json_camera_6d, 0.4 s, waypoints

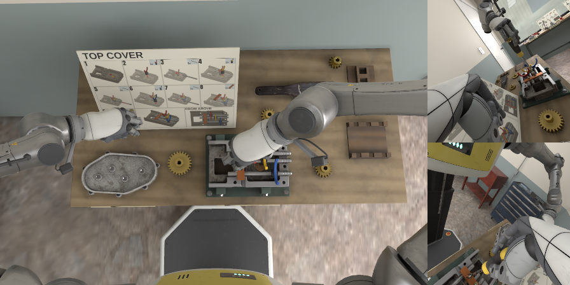R 81 40 783, 2 20 98, -94 34 -5, 21, tips 15 30 133, 25 63 133, 6 73 135, -11 47 60. L -209 -27 877, 34 9 94, -89 37 28, 0, tips 22 -48 87, 19 -51 134, 6 -47 80, -11 -43 72. Base. Camera 1051, -1 -18 -98
{"right": {"position": [0.081, 0.040, 0.783], "rotation": [0.343, 0.919, -0.196, -0.939, 0.339, -0.054], "gripper": 0.021, "thumb": [0.015, 0.030, 0.133], "index": [0.025, 0.063, 0.133], "middle": [0.006, 0.073, 0.135], "ring": [-0.011, 0.047, 0.060]}, "left": {"position": [-0.209, -0.027, 0.877], "rotation": [0.319, 0.925, -0.209, -0.885, 0.369, 0.283], "gripper": 0.000, "thumb": [0.022, -0.048, 0.087], "index": [0.019, -0.051, 0.134], "middle": [0.006, -0.047, 0.080], "ring": [-0.011, -0.043, 0.072]}, "base": [0.000, 0.000, 0.000]}

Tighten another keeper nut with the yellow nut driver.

{"right": {"position": [0.081, 0.040, 0.783], "rotation": [0.342, 0.919, -0.196, -0.940, 0.338, -0.053], "gripper": 0.047, "thumb": [0.013, 0.018, 0.133], "index": [0.026, 0.081, 0.135], "middle": [0.007, 0.086, 0.135], "ring": [-0.011, 0.045, 0.066]}, "left": {"position": [-0.209, -0.027, 0.877], "rotation": [0.319, 0.925, -0.209, -0.885, 0.369, 0.283], "gripper": 0.000, "thumb": [0.022, -0.048, 0.087], "index": [0.019, -0.052, 0.135], "middle": [0.007, -0.047, 0.080], "ring": [-0.011, -0.043, 0.071]}, "base": [0.000, 0.000, 0.000]}
